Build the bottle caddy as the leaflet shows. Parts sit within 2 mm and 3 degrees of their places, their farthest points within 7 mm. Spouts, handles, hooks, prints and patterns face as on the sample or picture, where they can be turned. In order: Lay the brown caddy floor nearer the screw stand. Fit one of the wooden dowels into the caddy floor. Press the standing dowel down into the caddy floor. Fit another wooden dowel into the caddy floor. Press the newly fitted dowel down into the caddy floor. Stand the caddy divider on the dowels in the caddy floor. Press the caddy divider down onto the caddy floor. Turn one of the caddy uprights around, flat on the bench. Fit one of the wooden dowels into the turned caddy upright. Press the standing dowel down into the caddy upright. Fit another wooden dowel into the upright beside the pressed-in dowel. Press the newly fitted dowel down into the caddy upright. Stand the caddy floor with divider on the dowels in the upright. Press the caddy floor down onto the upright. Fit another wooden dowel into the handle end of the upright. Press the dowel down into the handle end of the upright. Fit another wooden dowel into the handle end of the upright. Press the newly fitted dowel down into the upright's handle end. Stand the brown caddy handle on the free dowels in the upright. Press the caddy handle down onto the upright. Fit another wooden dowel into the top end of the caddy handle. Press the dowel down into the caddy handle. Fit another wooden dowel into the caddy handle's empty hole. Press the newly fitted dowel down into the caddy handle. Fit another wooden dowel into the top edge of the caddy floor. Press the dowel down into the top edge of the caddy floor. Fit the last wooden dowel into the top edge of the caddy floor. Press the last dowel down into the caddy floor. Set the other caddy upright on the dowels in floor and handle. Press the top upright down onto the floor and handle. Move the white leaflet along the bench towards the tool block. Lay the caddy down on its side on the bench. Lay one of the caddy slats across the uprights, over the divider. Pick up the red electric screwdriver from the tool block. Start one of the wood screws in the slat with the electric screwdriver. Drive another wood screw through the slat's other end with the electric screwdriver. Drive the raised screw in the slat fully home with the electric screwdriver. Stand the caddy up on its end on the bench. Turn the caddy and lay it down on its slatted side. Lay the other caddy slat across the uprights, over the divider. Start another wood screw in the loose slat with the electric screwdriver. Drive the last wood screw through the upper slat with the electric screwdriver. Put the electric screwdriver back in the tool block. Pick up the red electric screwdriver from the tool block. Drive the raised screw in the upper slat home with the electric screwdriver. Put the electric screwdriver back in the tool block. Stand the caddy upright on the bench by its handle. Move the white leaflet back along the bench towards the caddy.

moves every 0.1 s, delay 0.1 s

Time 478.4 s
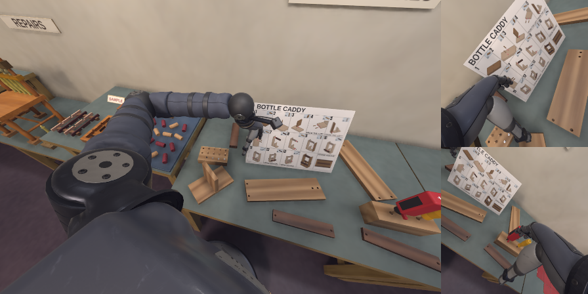C551 R639582258500600500520500598096t515488623i521606624m504606625r487607622l472604602e619564163 L538615347499598481447484417096t515518620i521389621m504388622r488388619l472390599e448572354 E540551

L534532474501482501500
L534532474503482500500
L533532474505483500500
L533531474507484499500
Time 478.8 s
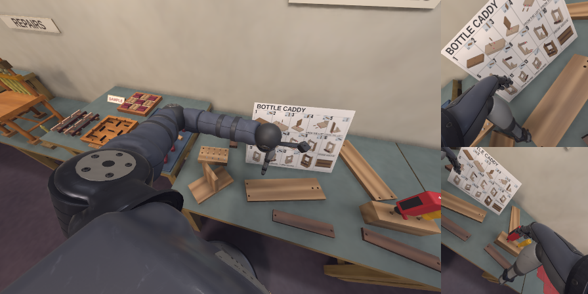C551 R639582258500600500520500598096t515488623i521606624m504606625r487607622l472604602e619564163 L552629336503599484471486406096t515518620i521389621m504388622r488388619l472390599e471585350 E540551

L533531474508485499500e552523477
L532531474509485498500
L528527477510487498500
L523522480509490498500
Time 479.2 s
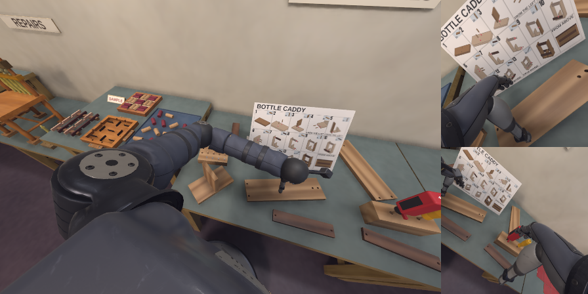C551 R639582258500600500520500598096t515488623i521606624m504606625r487607622l472604602e619564163 L566642326507600497493498400096t515518620i521389621m504388622r488388619l472390599e492595338 E540551

L516515486506493498500
L510510492504495499500
L504504497502498499500
L501501499
